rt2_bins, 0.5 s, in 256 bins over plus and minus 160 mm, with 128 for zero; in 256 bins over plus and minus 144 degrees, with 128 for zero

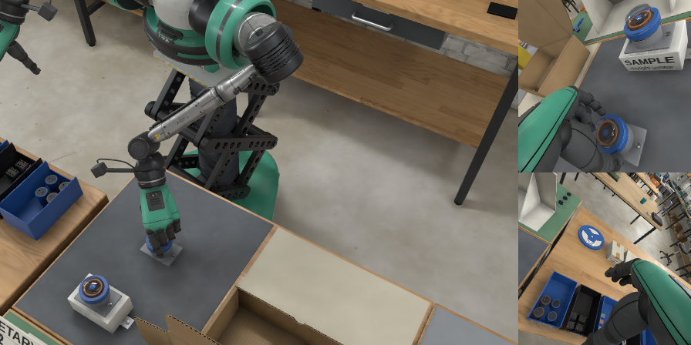R 560 15 1218, 0 0 -100, 100 0 0, 96, tips 15 -12 123, 21 106 124, 4 106 125, -13 107 122, -28 104 102. L 533 353 930, 2 1 -100, -58 -81 -2, 41, tips 15 -8 124, 15 -85 125, 6 -43 74, -10 -40 66, -21 -39 60. Base. Camera 913 952 2017, -48 -39 -78, -63 78 0

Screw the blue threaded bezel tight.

0 128 128 128 128 128 128 0 128 128 128 128 128 128 128 128 128 128 128 128 128 128 128 126 128 128 126 125 163 145 128 128 128 128 128 128 128 128 128 128 128 128 128 128 128 128 128 128
